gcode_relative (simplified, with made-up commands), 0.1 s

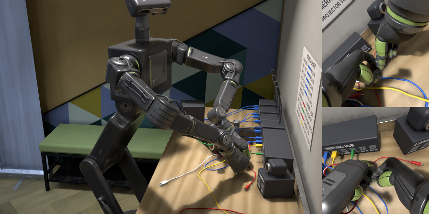R 484 -21 20, -31 63 -71, 91 -2 -40, 0, tips 10 43 124, 18 48 125, 6 44 70, -10 41 62, -21 40 57. L 477 -2 16, 3 -10 -99, -100 1 -3, 26, tips 14 -26 125, 24 -67 126, 7 -67 126, -10 -40 66, -21 -39 59. Base. Camera 845 -1393 794, -44 83 -35, 89 46 0

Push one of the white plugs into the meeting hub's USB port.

T1 M100 (middle) 0.0 0.0 -1.6
T1 M100 (ring) 0.0 -0.5 -1.4
T2 G91 G1 X0.0 Y0.0 Z0.0 A0.0 B0.0 C0.0 S19.0
T2 M100 (thumb) 0.4 -6.3 -0.2
T2 M100 (index) 0.0 5.7 0.1
T2 M100 (middle) 0.0 5.9 0.0
